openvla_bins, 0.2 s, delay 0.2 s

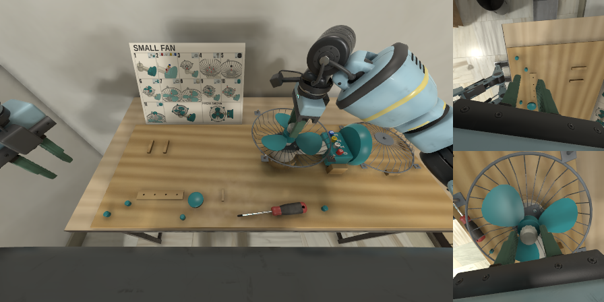R 198 -70 480, -1 58 81, 12 -81 58, 41. L -353 29 335, 0 58 82, 30 -78 55, 29. Base. Head 0 55. Camera 516, 0 -58 -82

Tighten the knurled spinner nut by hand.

128 128 128 129 76 53 94 128 128 128 128 128 128 68 128 128 128 128 128
